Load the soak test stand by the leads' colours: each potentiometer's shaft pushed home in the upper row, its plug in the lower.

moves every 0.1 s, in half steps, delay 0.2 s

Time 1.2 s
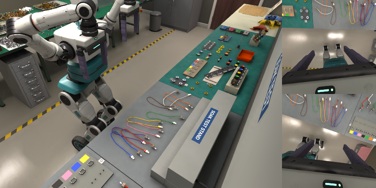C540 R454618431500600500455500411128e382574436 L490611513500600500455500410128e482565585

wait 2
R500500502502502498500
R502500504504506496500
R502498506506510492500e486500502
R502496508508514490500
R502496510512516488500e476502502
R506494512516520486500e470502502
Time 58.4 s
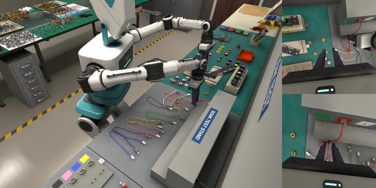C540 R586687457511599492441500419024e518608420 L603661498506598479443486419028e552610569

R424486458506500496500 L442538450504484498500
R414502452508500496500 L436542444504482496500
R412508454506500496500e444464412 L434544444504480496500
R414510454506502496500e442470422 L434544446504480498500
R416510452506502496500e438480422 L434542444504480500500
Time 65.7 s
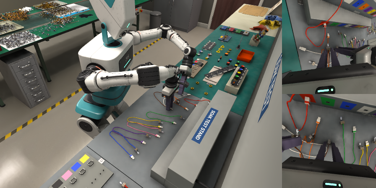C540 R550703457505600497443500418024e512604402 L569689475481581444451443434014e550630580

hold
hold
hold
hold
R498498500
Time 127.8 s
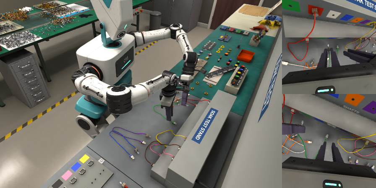C540 R548691428514599498465503406024e489609376 L569684448489586451453452426014e563620555

R506518498498494500500 L512496512490508508500
R502506498
hold
hold
hold
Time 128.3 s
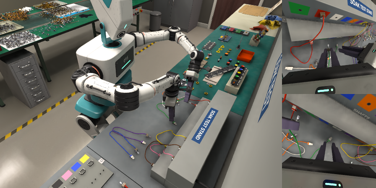C540 R550695429512599496470500405024e492611378 L572683451481581445452443433014e563626560

R502502500500514500500
R504504502500528500500
R504504502500532500500
R504504500500534500500
R504506500500534500500
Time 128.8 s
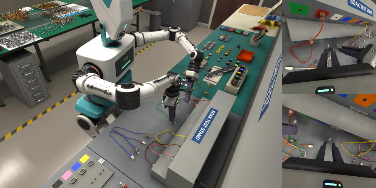C540 R550695429512599494454500411024e493611379 L572683451481581445452443433014e563625560

R504506502500532500500
R504504500500532500500e510494514
R504506500500532500500
R504508500500530500500
R504512500500526500500
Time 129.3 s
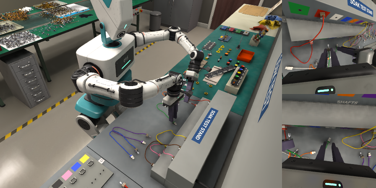C540 R552697429509599491428500430024e496611383 L572683451481581445452443433014e563625560

R504520500500514500500
R504526498
R502524496
R502518498
R502510500
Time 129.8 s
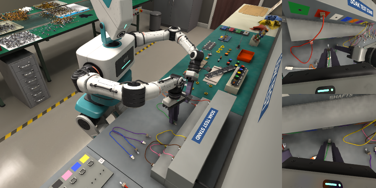C540 R552702429507599490420500439024e498614384 L572683451481581445452443433014e563625560

hold
R500500500
R500500500500500500476
hold
hold
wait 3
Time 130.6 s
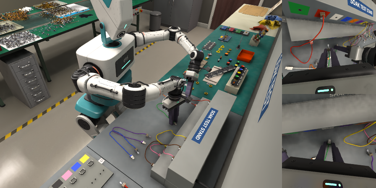C540 R553704429508599490421500439016e498614384 L572683451481581445452443433014e563625560

R498490500 L496492506504500496500
R496470502 L488476518512500490500
R492446506500498498500e486466496 L486462528518500486500
R484430510502494494500e476458488 L494454534522500484500
R480420514506488492500e466456480 L516462532526500482500
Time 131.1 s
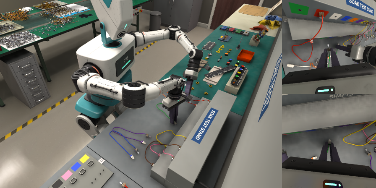C540 R552699429508599490421500439011e496611384 L571680454485585449449449430014e562620561

R478416516508484490500 L546480520528500480500
R492416518510480486500 L564494510526500480500
R514418522510480486500 L570500506526500480500
R534430524510480488500 L570502506526500480500e502474440
R550450522510482490500 L570504504526500480500e500478438
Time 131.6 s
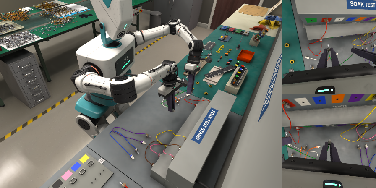C540 R549676434520598498431513429011e487601378 L581673460501596471443477421014e562610550

R550468516508486490500 L568506496520500482500e500488442
R540478512506490492500 L564512486512500488500e502504448
R526486508504494496500 L554512480e502510454
L540508478
R502500500500500498500 L524504484
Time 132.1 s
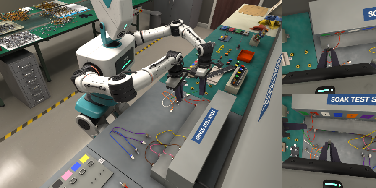C540 R560665438528596509443524421011e489601379 L599675458515598489441500419014e562608534

L510500492
hold
hold
hold
hold
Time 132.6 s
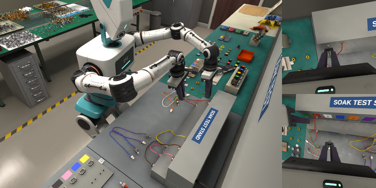C540 R561665438528596509443524421011e488601379 L604676455515598489441500419014e562609531

L504500496
L508500494
L508500492
L508500494
L510500494
L512500490
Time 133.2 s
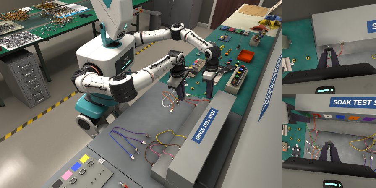C540 R561665438528596509443524421011e488601379 L606675454515598489441500419014e562610529

L516500488498500498500
L518498486498500496500
L522496486496500494500
L526496484494500492500
L522496486494500492500
